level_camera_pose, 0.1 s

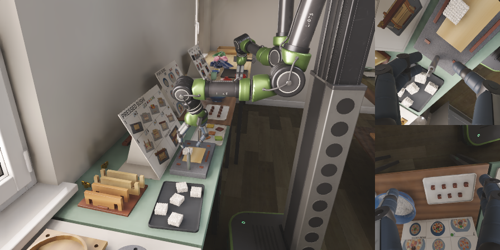R 320 419 1619, 0 100 0, -24 0 -97, 126, tips 0 -75 146, 12 74 147, -12 74 147. L 14 509 950, -18 98 2, 94 17 29, 49, tips 0 34 145, 12 -32 146, -12 -32 146. Base. Camera 1428, 0 41 91, 100 0 0
R580605655500600500476500403126t500500500i500500500m500500500 L504627488482598502594517529049t500500500i500500500m500500500 B500500500

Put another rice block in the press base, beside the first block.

L505625476471596504594529484049
